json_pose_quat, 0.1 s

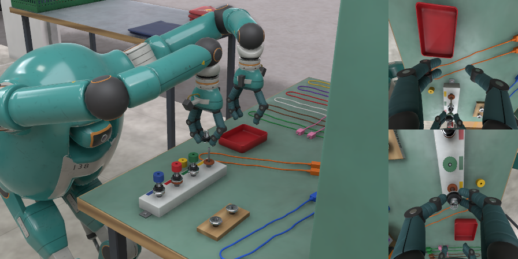R 430 153 116, 0 0 -100, -100 -2 0, 21, tips 0 -20 145, 12 18 146, -12 19 146. L 428 335 120, 0 0 -100, 100 1 0, 46, tips 0 32 146, 12 -31 147, -12 -31 147. Base. Camera 1192 -771 704, -60 68 -42, 75 66 0
{"right": {"position": [0.430, 0.153, 0.116], "rotation": [0.002, -0.714, 0.700, -0.001], "gripper": 0.021, "thumb": [0.000, -0.020, 0.145], "index": [0.012, 0.018, 0.146], "middle": [-0.012, 0.019, 0.146]}, "left": {"position": [0.428, 0.335, 0.120], "rotation": [0.002, 0.703, 0.712, 0.001], "gripper": 0.046, "thumb": [0.000, 0.032, 0.146], "index": [0.012, -0.031, 0.147], "middle": [-0.012, -0.031, 0.147]}, "base": [0.000, 0.000, 0.000]}

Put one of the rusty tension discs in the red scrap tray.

{"right": {"position": [0.417, 0.124, 0.123], "gripper": 0.006, "thumb": [0.000, -0.012, 0.143], "index": [0.012, 0.013, 0.145], "middle": [-0.012, 0.012, 0.144]}, "left": {"position": [0.429, 0.302, 0.120], "rotation": [0.002, 0.703, 0.711, 0.001]}}
